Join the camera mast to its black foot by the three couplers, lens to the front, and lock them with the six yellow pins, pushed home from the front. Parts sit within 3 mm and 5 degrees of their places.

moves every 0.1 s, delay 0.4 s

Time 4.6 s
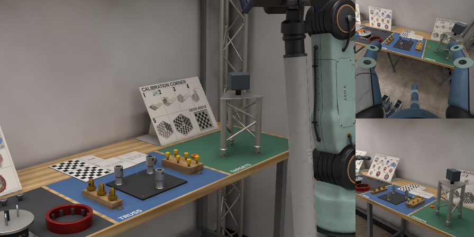C515 R618573628419533550559540570142t500418647i571541647m429541647e596519562

hold
B503499501
B510495504
B519491509
B529486513
B537482517
B544479520
B551476523
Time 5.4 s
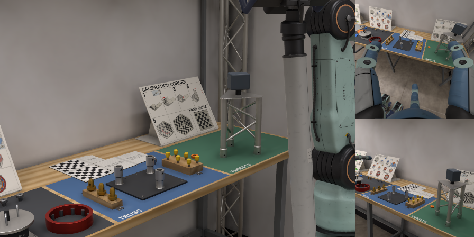C515 R617573630419532549559539571142t500418647i571541647m429541647e596519564

B555474525
B558473526
B561472527
B559472527
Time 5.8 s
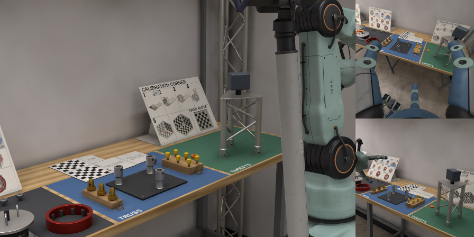C515 R609573650417532544555539574142t500418647i571541647m429541647e592519580

B558473526
B554475524
B549477522
B544479520
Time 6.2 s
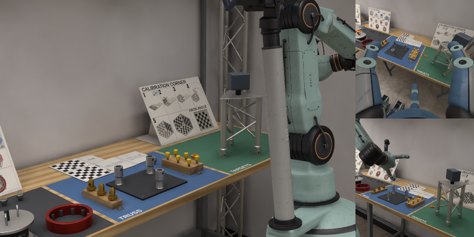C515 R596573679413533538549540578142t500418647i571541647m429541647e585519607

B536483517
B528487513
B519491508
B509495504
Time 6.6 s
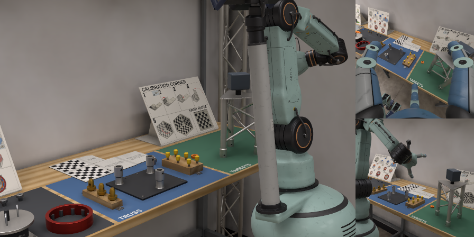C515 R583573702411533532543540581142t500418647i571541647m429541647e576519632

hold
hold
hold
hold
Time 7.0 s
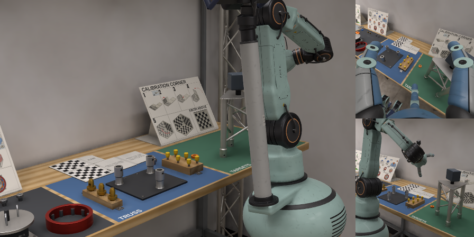C515 R574573716410533528540540583142t500418647i571541647m429541647e570519645

hold
hold
hold
R495503500500497499500t500507500i494497500m506497500
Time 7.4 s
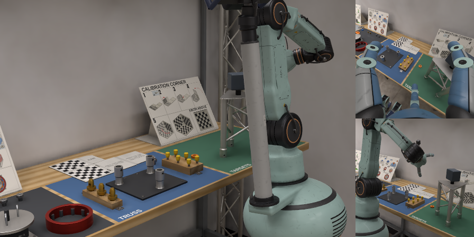C515 R575573715410532528540540583142t500418647i571541647m429541647e570519645

R488506500500494498500t500512500i490494500m510494500
R478511500500488496500t500511500i490494500m510494500
R469517498500483494500t500509499i491495499m509495499
R462521495501478493500t500506500i491495500m509495500
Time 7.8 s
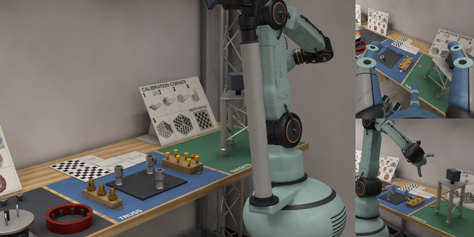C515 R574573715410533527539540583142t500418647i571541647m429541647e570519646

R457523491502475493500t500505500i490495500m510495500
R456524488503473493500t500505500i490494500m510494500
R457523485504473493500t500507500i490494500m510494500
R459522481505473494500t500508500i490494500m510494500
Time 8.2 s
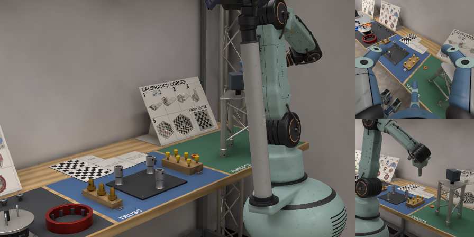C515 R563579714408539508524537590118t500432647i558533647m442533647e571519646

R460522478506472494500t500508500i490494500m510494500
R461522475507471495500t500508500i490494500m510494500
R462521473507471496500t500508500i490494500m510494500
R465519471507471497500t500509500i489494500m511494500
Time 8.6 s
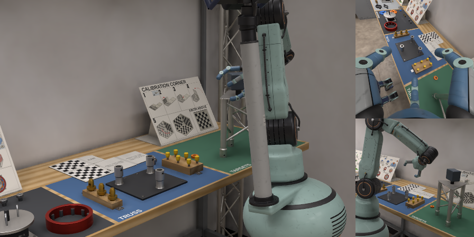C515 R544590707417549474490532594096t500440647i546527647m454527647e572519649

R468518470507471499500t500511500i495497500m505497500
R469518467508470500500t500512500i495497500m505497500
R471517466508470500500t500512500i497498500m503498500
R473516464508469501500t500502500i495497499m505497499
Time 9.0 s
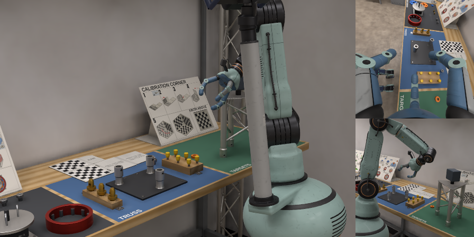C515 R528599695438558447452525584071t500450647i535520647m465520647e571519652

R475516463508470503500t500510497i484491494m516491494
R476516463508470504500t500505499i495497499m505497499
R478515464509470505500t500513496i488493495m512493495
R478516468509469506500t500500502i508505503m492505503
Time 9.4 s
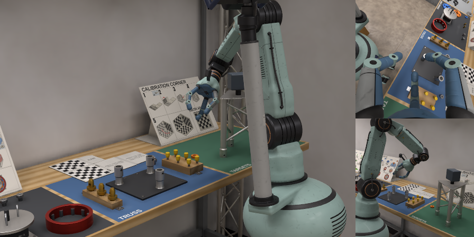C515 R515607680467566432419517556053t500464647i529517647m471517647e568520655

R477518472509469507500t500498502
R474520478510469508500
R472522483511470509500
R468524486511469510500t500499500
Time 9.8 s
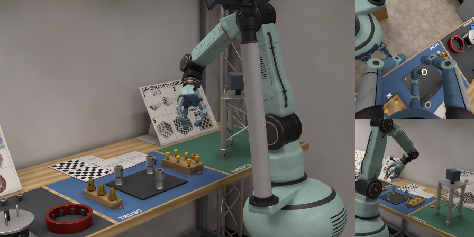C515 R507614666492573432402508521034t500470645i519511644m481511644e563521656

R464526489511469511500
R460527491511469512500
R456528491511468513500
R452528488511467514500
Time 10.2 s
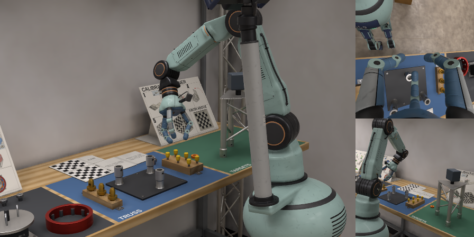C515 R495624655515584448405497468047t500469647i527516647m473516647e553524657

R450527483510467514500
R449526476510467514500
R449525471509467514500
R454521469508469513500
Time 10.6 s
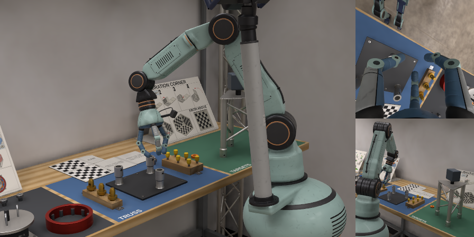C515 R476636651519594471434491426048t500468647i527516647m473516647e538530655

R462517470507473511500
R473512476505481508500
R484507485502489505500
R492503494501495503500
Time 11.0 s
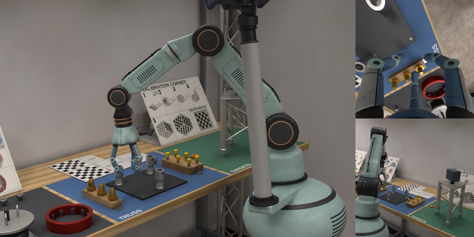C515 R454648641510599492480494402048t500468647i527516647m473516647e523539648

hold
hold
hold
hold
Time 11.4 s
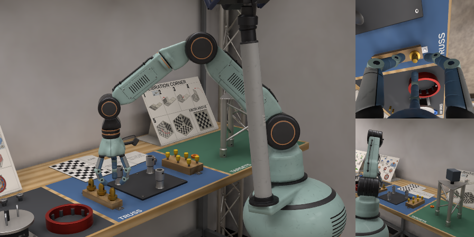C515 R443652631501600500507500400048t500468647i527516647m473516647e517544641

R500504500
R499509499
R499516498
R498521498
R498524498
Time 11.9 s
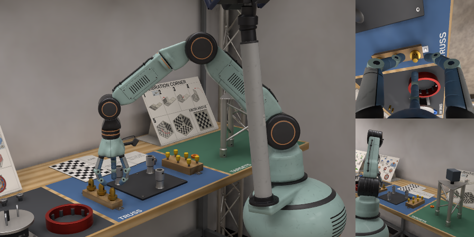C515 R443652632500600500506500400048t500468647i527516647m473516647e516544641

R499521499t500505500i496497500m504497500
R500515500
R501509500t500505500i496497500m504497500
R500505500t500505500i495497500m505497500
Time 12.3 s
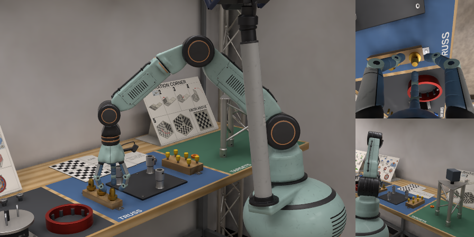C515 R442659631500600500506500400048t500468647i527516647m473516647e513547640

Rt500505500i495498500m505498500
Rt500507498i492495497m508495497
Rt500516493i481489490m519489490
R500499500t500509496i488493494m512493494
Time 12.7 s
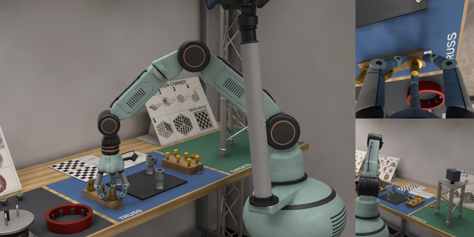C515 R442666631500600500506500400039t500473647i524513647m476514647e511550640

R500495500i490495496m510494496
R500489500t500509496i489494495m511493495
R500481500m512493495
R501473501
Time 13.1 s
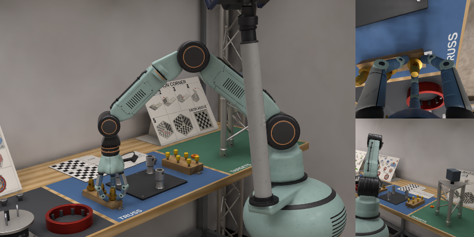C515 R442666631500600500506500400028t500478646i519511646m481511646e510550640

R503468506500503500500
R506468513500507500500
R509471524500511500500
R512475533500516500500
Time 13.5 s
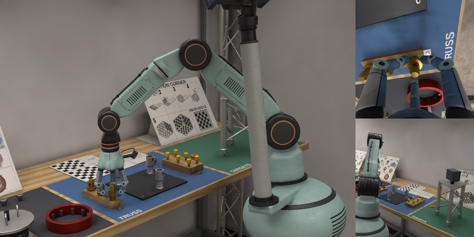C515 R442662631500600500506500400028t500478646i519511646m481511646e512548640

R515482539500519499500
R516489542500520499500
R516495545500521500500
R517499546500522500500
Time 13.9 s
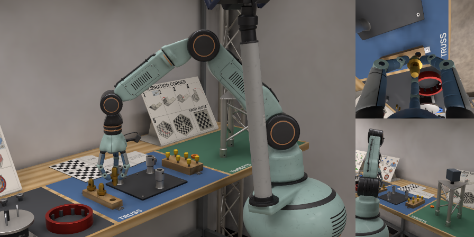C515 R445648637500600500497500400028t500478646i519511646m481511646e520541643

R518501546501523499500
R518501546501523499500t500510496i487493494m513492493
R518502546501522500500t500511495i486492493m515491492
R517501546501522500500t500512495i485491492m516490491
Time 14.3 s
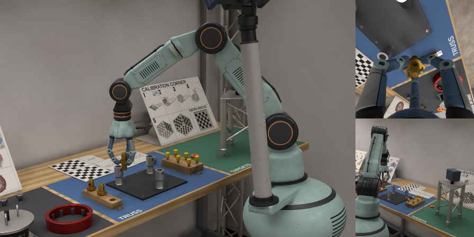C515 R451643655500600500467500406028t500478646i519511646m481511646e527536650

R517501546500522500500i484491492
R517501545500522500500t500513495
R517501543501521500500m516490492
R515501540501519499500
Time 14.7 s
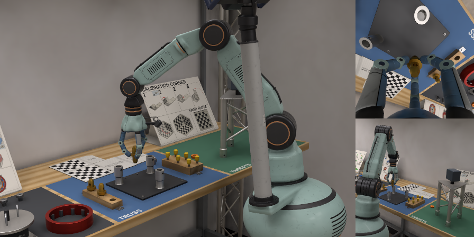C515 R459643675500600500437500423028t500478646i519511646m481511646e531535657

R511501529501514499500
R507501518501509500500
R503500507500504500500t500511495i486492493m514491493
R501500502500501500500i487492494
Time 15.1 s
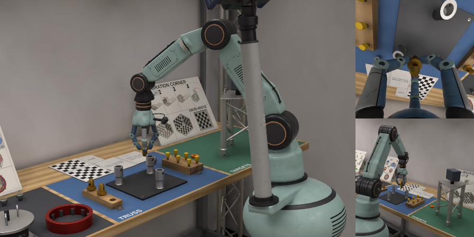C515 R467644695500600500415499448027t500478646i519511646m481511646e534535664

Rm513492493
Ri487493494
hold
hold
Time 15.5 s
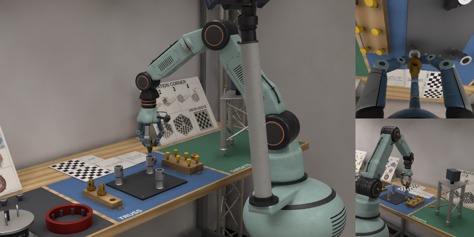C515 R470644704500600500408500461027t500478646i518511646m481511646e535536668

R499505500
R499510500501499500500
R500512500
R500511500
